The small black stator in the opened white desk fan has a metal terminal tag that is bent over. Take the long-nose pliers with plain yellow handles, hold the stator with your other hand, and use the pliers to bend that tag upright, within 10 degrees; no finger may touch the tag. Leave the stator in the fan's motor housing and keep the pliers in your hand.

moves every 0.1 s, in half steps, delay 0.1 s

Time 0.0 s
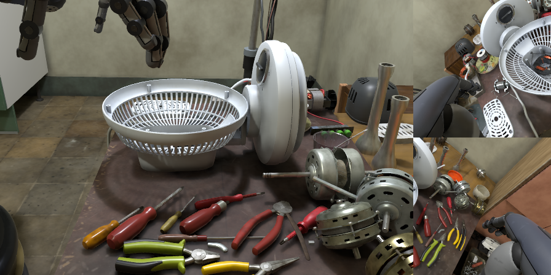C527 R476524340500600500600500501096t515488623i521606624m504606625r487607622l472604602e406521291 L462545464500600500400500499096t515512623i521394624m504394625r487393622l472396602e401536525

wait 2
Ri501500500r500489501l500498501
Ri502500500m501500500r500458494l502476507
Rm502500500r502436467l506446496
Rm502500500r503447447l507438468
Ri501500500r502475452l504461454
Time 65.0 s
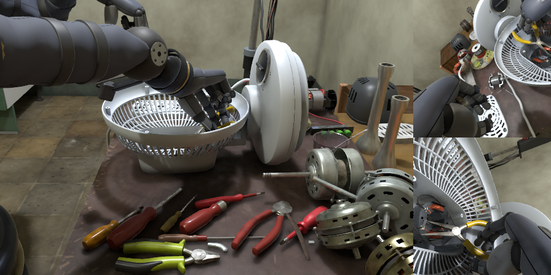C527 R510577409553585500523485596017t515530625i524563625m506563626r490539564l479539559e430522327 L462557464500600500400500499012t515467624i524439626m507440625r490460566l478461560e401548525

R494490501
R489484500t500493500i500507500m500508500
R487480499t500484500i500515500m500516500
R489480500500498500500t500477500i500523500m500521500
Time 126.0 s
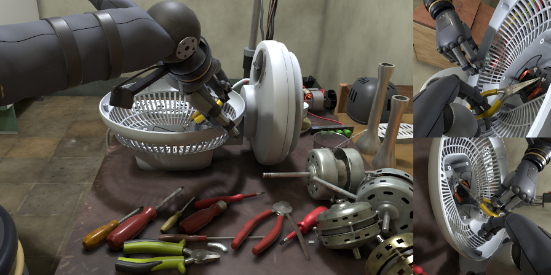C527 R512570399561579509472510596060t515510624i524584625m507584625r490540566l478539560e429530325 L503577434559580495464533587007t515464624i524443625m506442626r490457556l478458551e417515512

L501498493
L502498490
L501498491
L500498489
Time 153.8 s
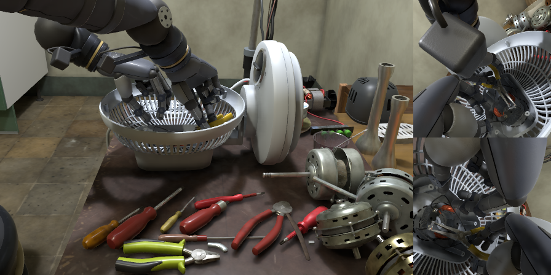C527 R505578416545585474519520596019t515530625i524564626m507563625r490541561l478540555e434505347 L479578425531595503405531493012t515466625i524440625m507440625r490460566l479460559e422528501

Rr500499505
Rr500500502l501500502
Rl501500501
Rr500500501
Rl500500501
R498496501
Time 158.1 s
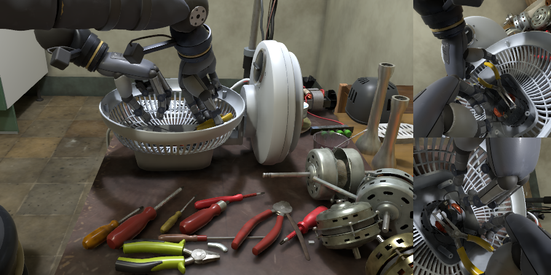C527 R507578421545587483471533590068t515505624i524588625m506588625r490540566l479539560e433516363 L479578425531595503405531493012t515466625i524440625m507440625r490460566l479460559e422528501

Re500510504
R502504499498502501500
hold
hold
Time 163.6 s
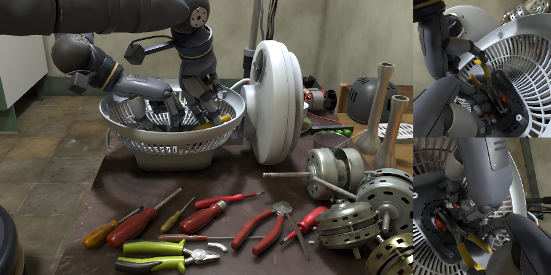C527 R507578421545588485470531590049t515515624i524579626m506578625r490543557l478541552e433518364 L485587424532595503405532493006t514463622i524443624m506441624r490459561l479459555e424530497

R503506497508496503500i499492499 L503518503
R504506498508496503500
R504508498506496504500
R504508498507498506500
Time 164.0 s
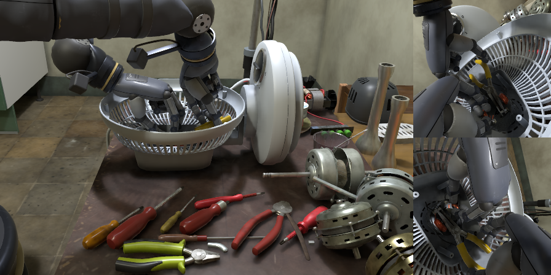C527 R507578421543590491467525591049t516515624i524578625m506578625r490543556l478542551e433519363 L485587424532595503406532493006t514463622i524443624m506441624r490459561l479459555e424530497

R504508498509498505500
hold
Rt499507499i500497499m500499500r500500501
Rt499508499i500497500r500499502l501499501
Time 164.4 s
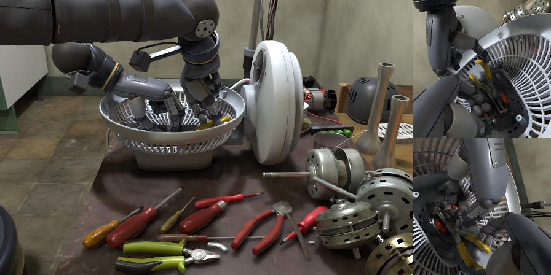C527 R507578421541591495466520592046t516515624i523575625m506577625r490542557l478541552e433520362 L485587424532595503406532493006t514463622i524443624m506441624r490459561l479459555e424530497

Rt499509499m500499500
hold
Rt500511499i500497500m500498500r500501499
Rt500509499
R502508499t500503500i500499500m500499500r500500499
R502506499t500499500i500501500m500501500r500499501
R502504499
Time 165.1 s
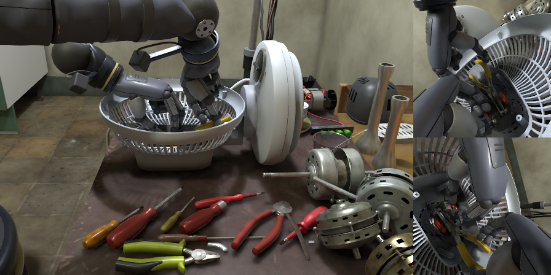C527 R507578421541591495466520592047t515514624i523576625m506577625r490542557l479541552e433520362 L485587424532595503405532493006t514463622i524443624m506441624r490459561l479459555e424530497

R500502500
Rt500499500i500502500m500502500
R501502502498502501500t500495500i500506500m500505500
R499502503494504502500i500506500
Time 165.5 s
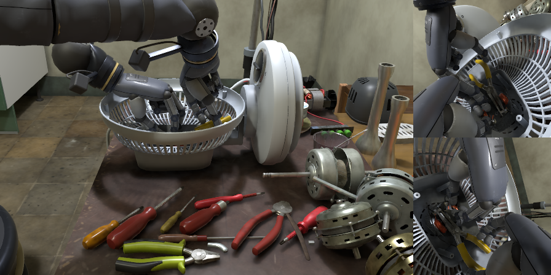C527 R507578421541591495466521592051t515513624i523578625m506580625r490542558l479541552e433519361 L485587424532595503405532493006t514463622i524443624m506441624r490459561l479459555e424530497

R497504503491504504500t500497500
R497504503491504504500i500503500r500499503l500500503
R497504503491504504500t500501500i500501500m500501500r500497503l500499503
R499506503489504500500r500499506
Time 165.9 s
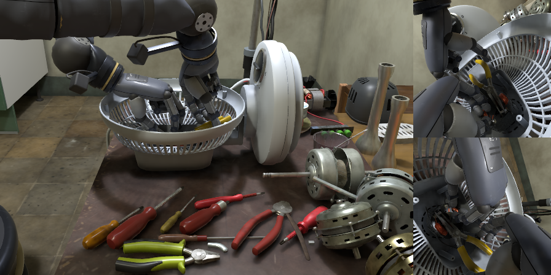C527 R506578421539591488468526591058t515510624i523583625m506583625r490541560l478541554e432518365 L485587424532595503405532493006t514463622i524443624m506441624r490459561l479459555e424530497

R501508502488506497500l501498503
R503508503487506495500l501498503
R503508503487504495500r500500502
R503506501492502497500r500500502l500500502
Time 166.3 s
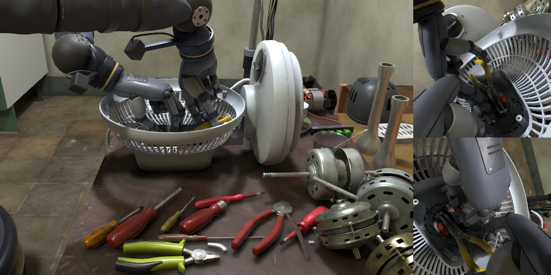C527 R506579421541589478473535590057t515510624i523582625m506583625r490540565l479538557e432517368 L485587424532595503405532493006t514463622i524443624m506441624r490459561l479459555e424530497

R504508498495502498500
Ri501501500
Rl500501501
hold
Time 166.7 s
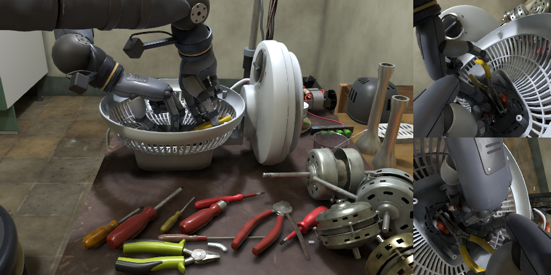C527 R506579421542588476474537589057t515510624i523582625m506583625r490540566l479539559e432517369 L485587424532595503405532493006t514463622i524443624m506441624r490459561l479459555e424530497

Ri501502501
hold
Rm500501501
Rt500505500i501497500m500496500
Rt500506500i501496500m500495500
Ri501500500m500495500
Rt500501500i500499500m500499500
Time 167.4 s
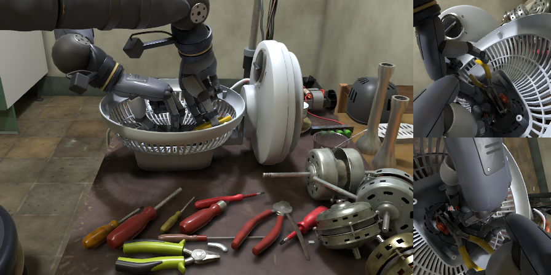C527 R506579421542588476474537589053t515513624i523581626m506581626r490540566l479539559e432517369 L485587424532595503405532493006t514463622i524443624m506441624r490459561l479459555e424530497

Rt500506500i500497500m500498500r500500499l500500499
Rt500509499i500496499m500496499r500500497l501500497
hold
Rt500509499i500495499m500495499r500500497
Ri500494500r500500497l500500498
Rl500500498
Rr500500497l500500498
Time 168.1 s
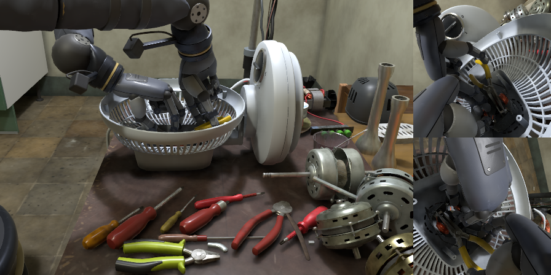C527 R506579421542588476474537589052t515514624i523581625m506580625r490540562l479539556e432517369 L485587424532595503405532493006t514463622i524443624m506441624r490459561l479459555e424530497

Rt500511499i500493500m500494499r500500497l500501498
Rt501518497i500490499m500491498l500501498
Rt502523496i500488499m500489498r500501498l500501498
R503508497498498501500r500501498l500501498
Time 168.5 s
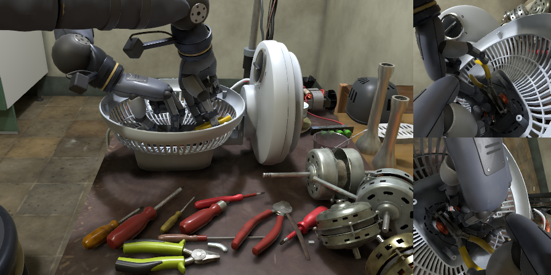C527 R506579421542588476474537589050t515515624i523581625m506580625r490540559l479540553e432517369 L485587424532595503405532493006t514463622i524443624m506441624r490459561l479459555e424530497

R503508497501498502500t502523496i500486498m499488497
R503508497503498503500t501523496r499501498
R502508495506496504500l500501499
R502510495506496504500t501522496i499489499m500490498r499501499
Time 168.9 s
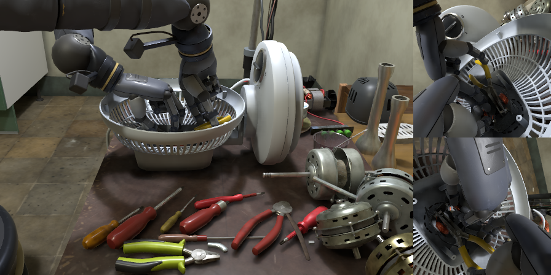C527 R506579421541588478473535589047t516516624i524578625m506578624r490541557l478541551e432517368 L485587424532595503406532493006t514463622i524443624m506441624r490459561l479459555e424530496

R505512496507496506500t501515498i499494500m500494500r500501500
R505512496509496505500t500512499i499496500m500496500r500501501l501499501
R505512496508496503500
Rt500513498i500495499m500495499r500500502l501499502 L501518502
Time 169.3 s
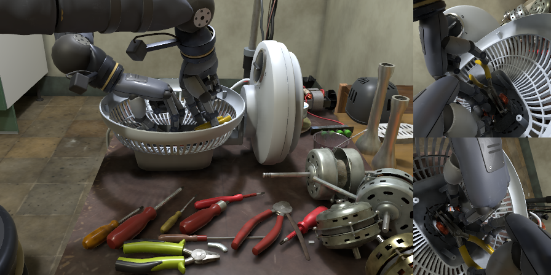C527 R506579421540590484469529591048t516516624i523578626m506578625r490542557l478542551e432519367 L485587424532595503406532493006t514463622i524443624m506441624r490459561l479459555e424530496

R506512498501500502500
R504512498t500515498i500493499m500494499
Rt500516497i499493499
Rt500518497i499492499m500493499 L503520501
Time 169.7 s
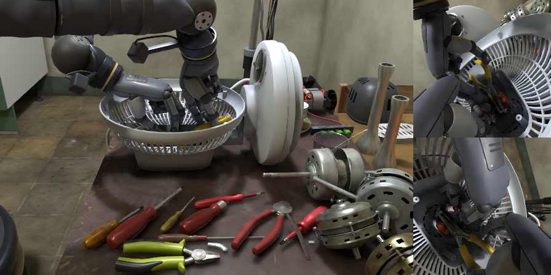C527 R506579421539591485469528591048t516515624i524578625m506578625r490542559l479541553e432519367 L485587424532595503406532493006t514463622i524443624m506441624r490459561l479459555e424530496

hold
Rt500515498i499494500m500494499r500500499
R502506499t500505500i500498500m500498500
R502502499t500499500i500501500m500501500r500500501 L502520504
R502502499t500498500i500502500m500502500r500500501
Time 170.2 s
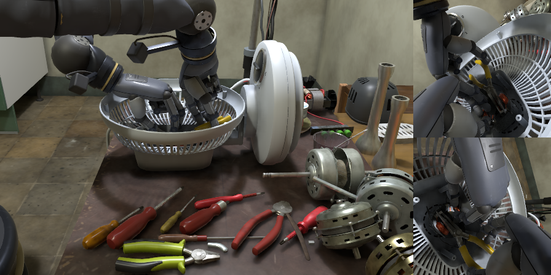C527 R506579421539591485469528591048t516515624i524578625m506578625r490542558l479541553e432519367 L485587424532595503406532493006t514463622i524443624m506441624r490459561l479459555e424530497

R500498500t500498500i500503500m500503500
R497496503495498498500t500498500 L502518504
R496494506490500496500m500501500r500500499
R497496512484504494500r500500502l500499502
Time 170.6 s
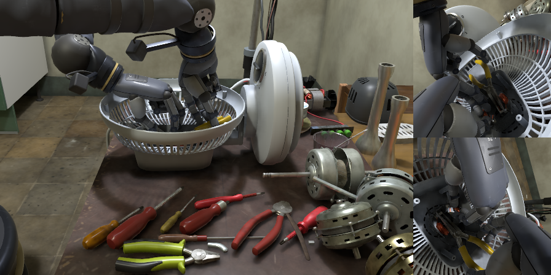C527 R505578421540590483469531590053t516513624i524581625m506581625r490542559l479541553e432517366 L485587424532595503406532493006t514463622i524443624m506441624r490459561l479459555e424530497

R497502514482506493500t499502500i500499500m501500500r500498507l500498507
R497506514483506492500t499507500i500497500m501498500r500498506l500498506
R500508511487504495500t499501500i500499500m501500500r500499505
R503506507490502498500t500506500i500497500m500497500r500500501
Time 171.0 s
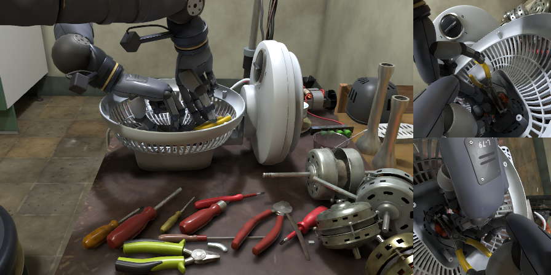C527 R505577423544585471474543586049t515516624i524580625m507580625r490540565l479539559e432516371 L485587424532595503406532493006t514463622i524443624m506441624r490459561l479459555e424530497

R504508505493500499500t500498500i500501500m499500500r500500501
R503506501498500501500i500501500
R502506499503498503500i500501500m500501500
R504504498505498502500
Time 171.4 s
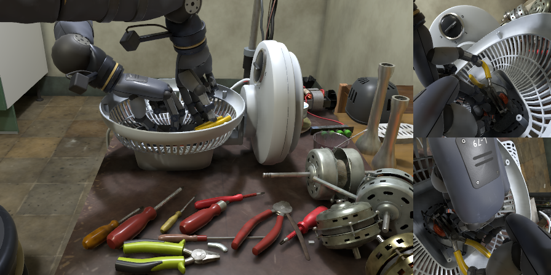C527 R505578424544584468475546585050t515515624i524580625m506580625r490540566l478539559e431516374 L485587424532595503406532493006t514463622i524443624m506441624r490459561l479459555e424530497

R504504498505498502500
R504504498
R503504497503500503500
hold
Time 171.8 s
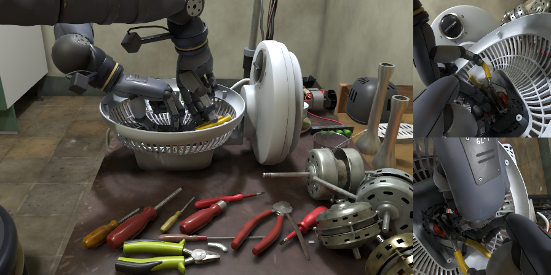C527 R505578423544585471473543586050t515514624i524580625m506580625r490540566l478539559e431517373 L485587424532595503406532493006t514463622i524443624m506441624r490459561l479459555e424530497

hold
Rt500499500
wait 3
R503504501
R504506500
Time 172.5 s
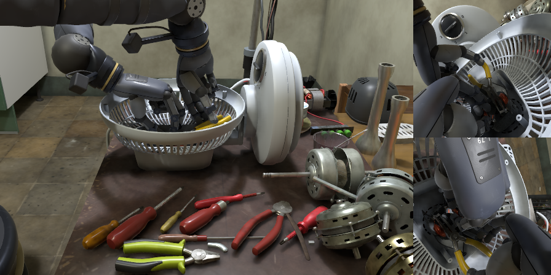C527 R505579423543586472473542586051t515514624i524580625m506580625r490540566l478539559e431517373 L485587424532595503406532493006t514463622i524443624m506441624r490459561l479459555e424530497

R504508500
hold
hold
R504506498503500501500m500501501
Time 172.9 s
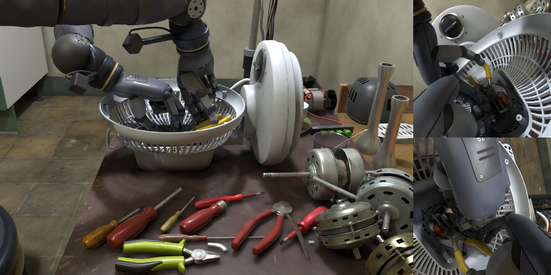C527 R505579423543586472473542587051t515513624i524580625m506579625r490540566l478539559e431517374 L485587424532595503406532493006t514463622i524443624m506441624r490459561l479459555e424530497

R503506497
R503506497503500501500
R505506496t500501500
R507506495
